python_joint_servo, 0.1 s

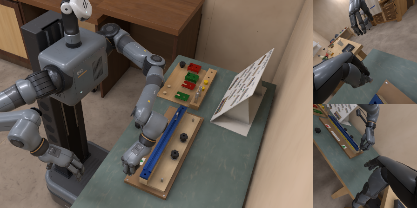R joints -49 63 68 139 102 -77 -9, 339 -422 181, 0 0 -100, 91 42 0, 96, tips 17 -13 122, 29 106 123, 6 107 125, -18 107 121. L joints 88 8 -63 65 103 -64 -35, 514 -259 121, -1 -4 -100, 24 97 -4, 0, tips 17 -38 123, 24 -52 125, 6 -53 125, -13 -41 61. Torso joints 628. Camera 908 -858 1179, -32 64 -70, 86 50 6
right.servo_j([-0.847, 1.095, 1.186, 2.429, 1.787, -1.347, -0.158])
right.gripper.move(0.096)
right.move_thumb(0.017, -0.013, 0.122)
right.move_index(0.029, 0.106, 0.123)
right.move_middle(0.006, 0.107, 0.125)
right.move_ring(-0.018, 0.107, 0.121)
left.servo_j([1.536, 0.134, -1.096, 1.131, 1.795, -1.123, -0.613])
left.gripper.move(0.000)
left.move_thumb(0.017, -0.038, 0.123)
left.move_index(0.024, -0.052, 0.125)
left.move_middle(0.006, -0.053, 0.125)
left.move_ring(-0.013, -0.041, 0.061)
torso.move(0.628)

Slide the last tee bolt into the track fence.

right.servo_j([-0.845, 1.096, 1.191, 2.427, 1.792, -1.351, -0.157])
right.move_index(0.029, 0.106, 0.124)
left.servo_j([1.515, 0.185, -1.087, 1.093, 1.838, -1.146, -0.707])
left.move_thumb(0.018, -0.044, 0.122)
left.move_index(0.024, -0.048, 0.124)
left.move_middle(0.006, -0.051, 0.123)
left.move_ring(-0.013, -0.042, 0.059)
torso.move(0.626)
